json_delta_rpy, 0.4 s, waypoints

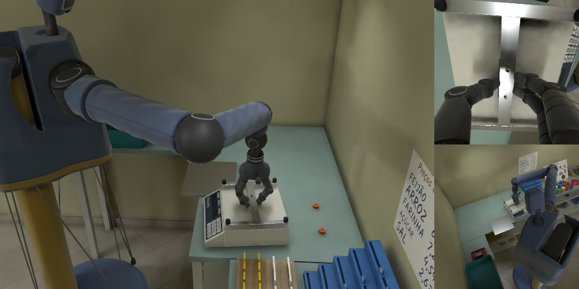R 592 -508 112, 0 2 -100, -91 42 1, 23, tips 0 -23 176, 15 22 178, -15 22 178. Base. Camera -79 -1553 1048, 39 78 -49, 89 -45 -1

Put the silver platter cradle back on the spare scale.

{"arm": {"position": {"x": -0.6, "y": 0.0, "z": -0.9}, "rotation": {"roll": 0.0, "pitch": -0.1, "yaw": 0.0}, "grip": 0.17, "thumb": {"thumb_x": 0.0, "thumb_y": -1.2, "thumb_z": 0.0}, "index": {"index_x": 0.0, "index_y": 1.1, "index_z": 0.0}, "middle": {"middle_x": 0.0, "middle_y": 1.0, "middle_z": 0.0}}}
